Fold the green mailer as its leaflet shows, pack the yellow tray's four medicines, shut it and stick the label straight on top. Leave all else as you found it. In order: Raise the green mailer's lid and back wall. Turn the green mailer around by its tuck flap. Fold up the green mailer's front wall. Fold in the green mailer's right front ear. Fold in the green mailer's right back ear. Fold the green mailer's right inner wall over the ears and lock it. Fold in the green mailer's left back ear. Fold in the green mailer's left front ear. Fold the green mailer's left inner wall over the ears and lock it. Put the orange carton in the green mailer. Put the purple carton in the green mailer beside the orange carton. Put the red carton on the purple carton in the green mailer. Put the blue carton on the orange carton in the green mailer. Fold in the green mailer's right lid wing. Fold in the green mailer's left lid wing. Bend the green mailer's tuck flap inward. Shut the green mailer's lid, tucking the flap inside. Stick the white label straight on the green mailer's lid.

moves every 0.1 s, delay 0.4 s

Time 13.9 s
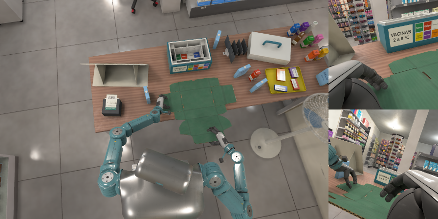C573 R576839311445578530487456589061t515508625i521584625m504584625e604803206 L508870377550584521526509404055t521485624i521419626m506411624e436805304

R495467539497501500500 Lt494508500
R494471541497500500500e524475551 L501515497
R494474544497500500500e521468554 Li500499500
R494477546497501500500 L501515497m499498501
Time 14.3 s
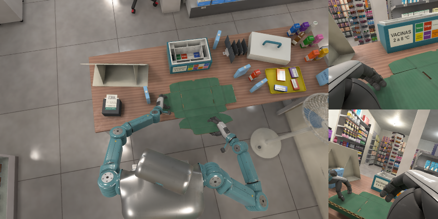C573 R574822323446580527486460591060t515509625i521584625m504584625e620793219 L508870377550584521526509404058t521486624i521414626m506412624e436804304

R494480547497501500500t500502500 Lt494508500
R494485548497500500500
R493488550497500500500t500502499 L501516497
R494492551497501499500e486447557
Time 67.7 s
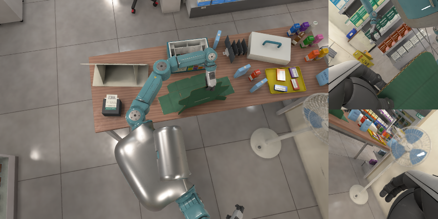C573 R602841198513598512573482567060t515509624i521584625m504584626e564730157 L571806380502600494472507596000t516460624i523448625m504448626e500762387

hold
hold
hold
hold
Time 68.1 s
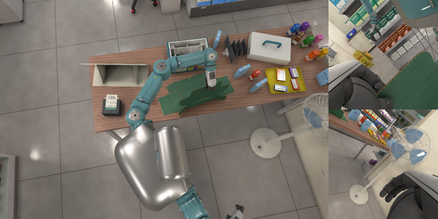C573 R602841198513598512573482567060t515509624i521584625m504584626e564730157 L571806380502600493472507596000t515460624i522447625m503448626e500762387

L500490498501500500500
L501478496503500500500
L502465493504500501500
R500500500 L503458491505500502500e503474495
L504454489505499502500
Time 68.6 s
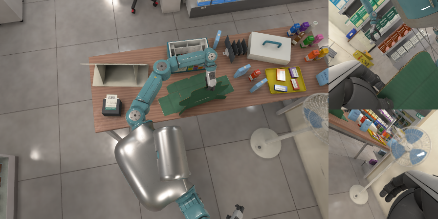C573 R602841198513598512573482567060t515509624i521584625m504584626e564730157 L571806380502600493472507596000t515460624i521447625m502448625e500762387

L504455487504499501500t502476489i498515493m503511494
L507458483501499500500
L509460478499498500500
L511464473497497499500
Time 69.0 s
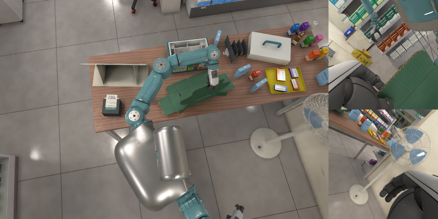C573 R602840198513598512573482567060t515509624i521584625m504584626e564730157 L572793377500600499472501596000t515460624i521447625m502449625e501755386

L512467471495496498500e507485491
L513470471494493498500e503487493
L513472473495489498500e501487495
L510478479496486498500
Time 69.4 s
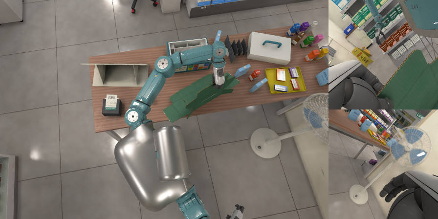C573 R602841198513598512573482567060t515509624i521584625m504584626e564731157 L574775370500600502470498595000t515460624i518447625m504450625e505746383

L507484486497483498500t500476489m500508495
L504488492498481498500
L503491494498481498500
L503493495499481498500
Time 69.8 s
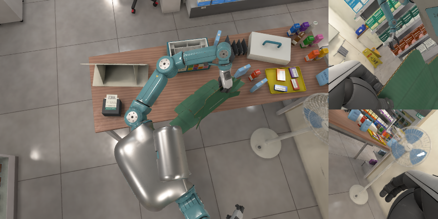C573 R602841198513598512573482567060t515509624i521584625m504584626e564730157 L580761358502600495460506592000t516460624i518447625m504450625e507740380

L503494496499482499500
L502494497499482499500e485490503
L502495498499481499500
L502495497499481499500
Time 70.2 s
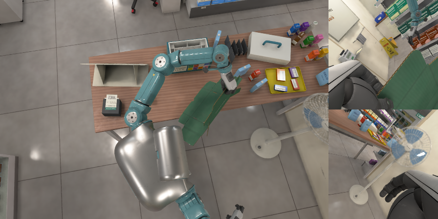C573 R601840198513598512572482567060t515509624i521584625m504584626e564730157 L582756353507599493438510578000t515460624i518447625m503450624e501738382

L503495497499481499500
L504496497499481499500
L504496496500481499500
L504496496500481499500t500476489i502516493m502509495e495484494
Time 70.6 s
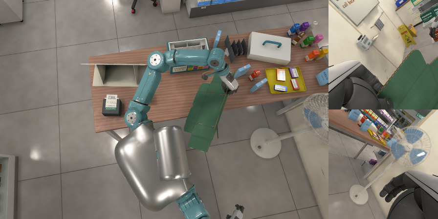C573 R602841198513598512572482567060t515509624i521584625m504584626e564730157 L583754352510599494419512558000t515460624i518446625m503450624e495734384

L504497496500482499500e496483493
L505498496500482499500e497484492
L506498496500481499500t499476489i498514493e501484490
L507498496499481499500i497512494m502511494e504484488
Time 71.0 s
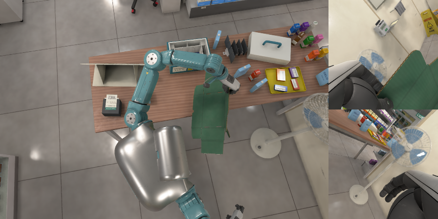C573 R602840198513598512573482567060t515509624i521584625m504584626e564730157 L585752350513599496407513533000t515460624i518446625m503450624e492729383

L507498495500481499500
L507499495500481499500
L507499495500481499500
L507500496500481499500
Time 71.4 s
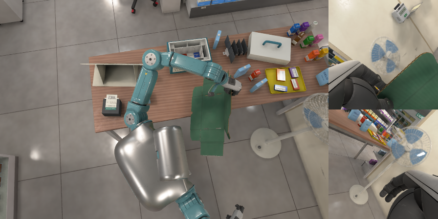C573 R602841198513598512573482567060t515509624i521584625m504584626e564731157 L587751349515599500401515506000t515460624i523448624m503448625e491723380

L508500495500481499500
L508500495500481499500
L508499495500482499500e514487477
L506499496500485500500
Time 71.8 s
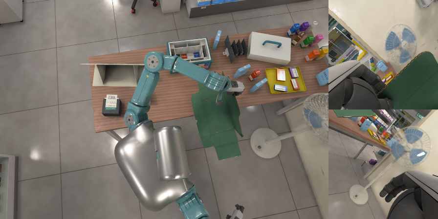C573 R602841198513598512573482567060t515509624i521584625m504584626e564730157 L590750347516599504404516479000t515460624i522448624m507448625e494716374

L504500497500489500500
L502500499500494500500
Lt500475489
hold
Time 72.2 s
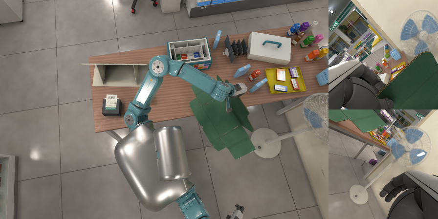C573 R602841198513598512573482567060t515509624i521584625m504584626e564730157 L594751345515599508413517453000t515460624i522448624m507448625e500711365

hold
Re493503495
Re485506489 Lt501475489m498512493
Re481509487
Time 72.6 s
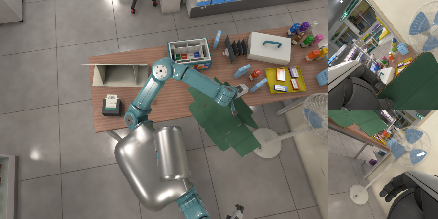C573 R602841198513598512572482567060t515509624i521584625m504584626e564730157 L595750345514599510419517444000t515460624i522448624m507448625e503709361

Re480510487
Re480511488
Re480511488
Re480513489
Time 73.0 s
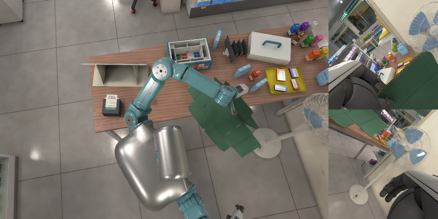C573 R602841198513598512572482567060t515509624i521584625m504584626e561732155 L595751345514599510418517445000t516460624i522448624m508448625e503709361

Re480514490
Re479515490 Lt501475489i498511495m496513493
Re479516491
Re481516493
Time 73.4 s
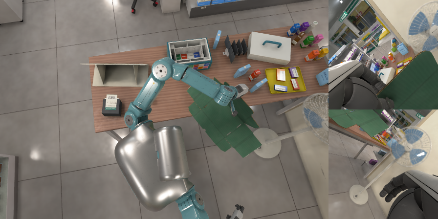C573 R602841198513598512572482567060t515509624i521584625m504584626e553736150 L595751345514599509418517445000t516460624i522448624m509448625e503709361

Re485514495
Re490509497
Re495505498
hold
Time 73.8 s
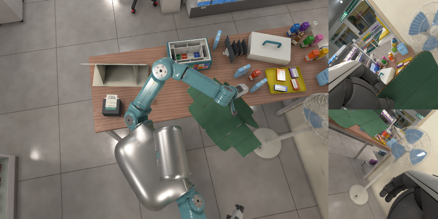C573 R602841198513598512572482567060t515509624i521584625m504584626e544743146 L595750345514599510418517445000t516460624i522448624m509449625e503709361

hold
L500501500500499500500
hold
Lt501475489m497513492
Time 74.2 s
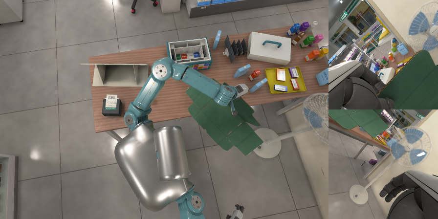C573 R601841198513598512572482567060t515509624i521584625m504584626e539747144 L595750345514599510418517445000t517460624i522448625m508449625e503709361

Re506495502 L500499499 B500499501
B501496507
Li499513494m501509495 B502491515
L501500500m502507496 B504486523
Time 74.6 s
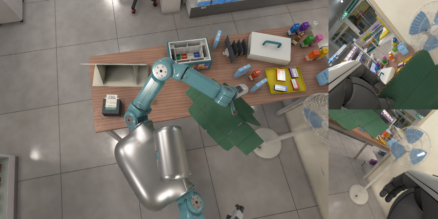C573 R602841198513598512573482567060t515509624i521584625m504584626e539747144 L595751345514599510419517444000t517460624i522448625m508449625e503709361

B506481532
Li498512495m501509495 B507476540
Lm501511494 B509471548
B510467554
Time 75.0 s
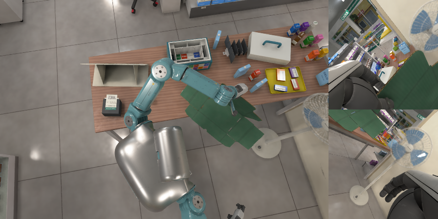C573 R604840199513598512571482568060t515509624i521584625m504584626e544746144 L594751346514599510420517442000t516460624i522447625m503450624e502709360

B511463560
Lm499513493 B512460566
B514458571
B515456575
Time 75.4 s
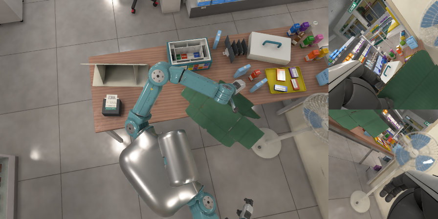C573 R619840207511598513562482576060t515509624i521584625m504584626e566746145 L592751351513599511428517433000t516460624i523447625m504448625e498709354

Lm501510494 B516454577
B516452579
B516452581
B516452581
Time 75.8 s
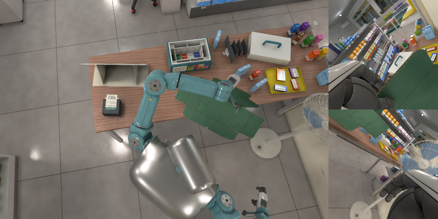C573 R641840223508598516546482587060t515509624i521584625m504584626e602746152 L586750359510598514442517420000t516460624i523447625m504449625e494709344

B516452580
B516453578
B515455576
B514458572
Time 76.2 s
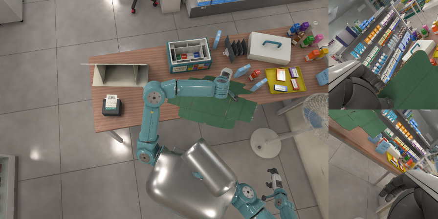C573 R664841249504598517524482596060t515509624i521584625m504584626e642746171 L577751367507598516463517409000t516460624i523446625m504449625e491709330

B513460568
B512463562
Lt500476489i497513494 B511466556
B509470550
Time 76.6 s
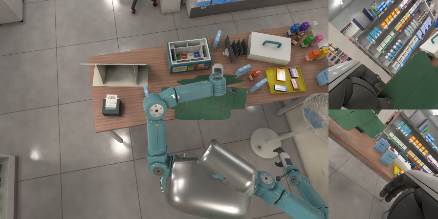C573 R679841279500598518500482598060t515509624i521584625m504584626e677746198 L567751373503599517486517402000t516460624i523446625m504449625e492709317

B507474543
Li500515493 B506479535
B505484526
B503489518
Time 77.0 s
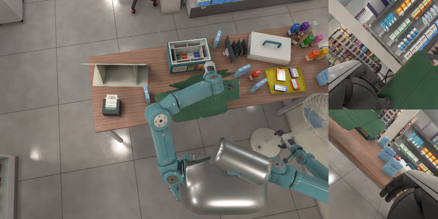C573 R686841305497598517481483597060t515509624i521584625m504584626e700746225 L558751376499599517505517402000t516460624i522446625m504449625e495709306

Li498513494 B501494510
hold
hold
hold
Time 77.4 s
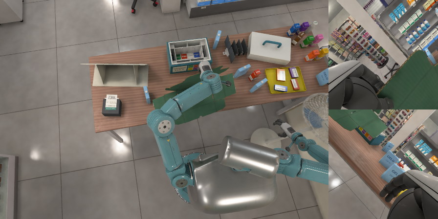C573 R688841321495598517470483594060t515509624i521584625m504584626e710746243 L552751377497599517516517403000t516460624i522447625m504449625e498709300

hold
hold
hold
hold
